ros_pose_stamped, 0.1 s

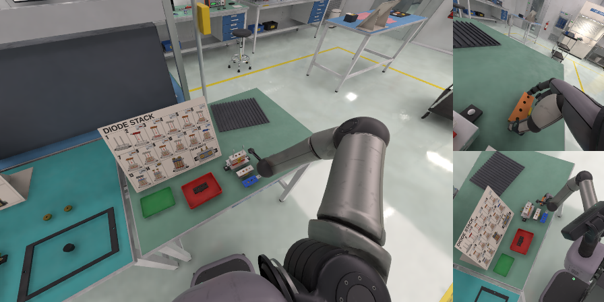R 485 -336 22, 45 9 -89, 20 -98 0, 42, tips 12 2 104, 13 75 106, 6 38 53, -9 36 47. Base. Head -18 52. Camera 122 -26 673, 58 -19 -79, -31 -95 0
pose: {position: {x: 0.4846, y: -0.3362, z: 0.0218}, orientation: {x: -0.966, y: -0.098, z: -0.237, w: 0.022}}
gripper: {position: 0.0420}
thumb: {thumb_x: 0.0125, thumb_y: 0.0017, thumb_z: 0.1044}
index: {index_x: 0.0131, index_y: 0.0746, index_z: 0.1055}
middle: {middle_x: 0.0057, middle_y: 0.0379, middle_z: 0.0529}
ring: {ring_x: -0.0086, ring_y: 0.0359, ring_z: 0.0472}
base: {forward: 0.0000, left: 0.0000, turn_left: 0.000}
head: {pan: -0.315, tilt: 0.908}

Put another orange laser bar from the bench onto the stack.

pose: {position: {x: 0.4845, y: -0.3358, z: 0.0329}, orientation: {x: -0.966, y: -0.098, z: -0.237, w: 0.022}}
gripper: {position: 0.0271}
thumb: {thumb_x: 0.0145, thumb_y: 0.0207, thumb_z: 0.1044}
index: {index_x: 0.0140, index_y: 0.0563, index_z: 0.1046}
middle: {middle_x: 0.0057, middle_y: 0.0380, middle_z: 0.0528}
ring: {ring_x: -0.0086, ring_y: 0.0358, ring_z: 0.0473}
head: {pan: -0.314, tilt: 0.905}
